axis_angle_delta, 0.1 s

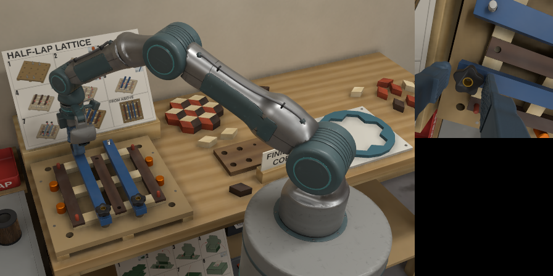R 604 431 98, 1 1 -100, -100 -4 -1, 47. Base. Camera -655 604 1077, 72 -34 -60, -41 -91 2

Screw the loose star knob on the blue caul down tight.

position: 0.4 -1.1 -0.1; rotation: -0.02 0.00 1.00 29.0
base: 0.0 0.0 0.0
